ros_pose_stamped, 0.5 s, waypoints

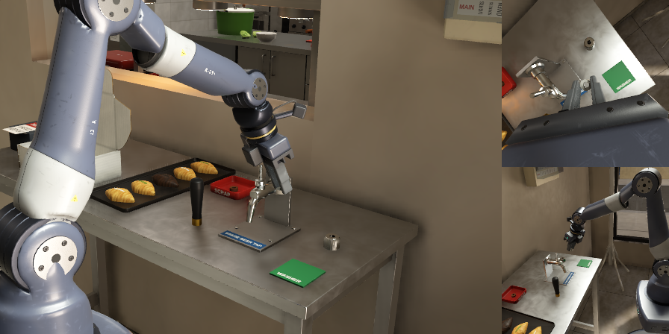R 535 -178 153, 35 -22 -91, -55 -84 -1, 21. Base. Camera -499 -627 576, 84 42 -33, 46 -89 3
pose: {position: {x: 0.5346, y: -0.1784, z: 0.1534}, orientation: {x: 0.936, y: -0.280, z: 0.204, w: 0.058}}
gripper: {position: 0.0208}
base: {forward: 0.0000, left: 0.0000, turn_left: 0.000}

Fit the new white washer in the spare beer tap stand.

pose: {position: {x: 0.5888, y: -0.1081, z: 0.1973}, orientation: {x: 0.956, y: -0.205, z: 0.206, w: 0.037}}
gripper: {position: 0.0154}
base: {forward: -0.0001, left: -0.0001, turn_left: 0.000}
